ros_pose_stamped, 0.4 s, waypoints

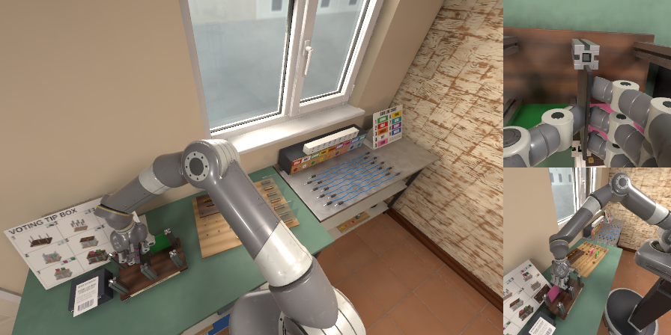R 414 533 175, -4 11 -99, -32 94 12, 0, tips 0 -12 175, 30 9 178, 0 9 177, -30 9 178. Base. Camera 21 144 963, 71 -11 -70, -15 -99 0
pose: {position: {x: 0.4139, y: 0.5328, z: 0.1753}, orientation: {x: 0.163, y: -0.985, z: -0.057, w: 0.013}}
gripper: {position: 0.0000}
thumb: {thumb_x: 0.0000, thumb_y: -0.0123, thumb_z: 0.1749}
index: {index_x: 0.0303, index_y: 0.0089, index_z: 0.1776}
middle: {middle_x: 0.0000, middle_y: 0.0090, middle_z: 0.1775}
ring: {ring_x: -0.0303, ring_y: 0.0089, ring_z: 0.1776}
base: {forward: 0.0000, left: 0.0000, turn_left: 0.000}

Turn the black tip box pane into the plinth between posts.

pose: {position: {x: 0.4145, y: 0.5322, z: 0.1454}, orientation: {x: 0.160, y: -0.985, z: -0.057, w: 0.011}}
gripper: {position: 0.0001}
thumb: {thumb_x: 0.0000, thumb_y: 0.0090, thumb_z: 0.1642}
index: {index_x: 0.0303, index_y: -0.0039, index_z: 0.1718}
middle: {middle_x: 0.0000, middle_y: -0.0017, middle_z: 0.1728}
ring: {ring_x: -0.0303, ring_y: -0.0026, ring_z: 0.1730}
base: {forward: 0.0004, left: 0.0000, turn_left: 0.000}
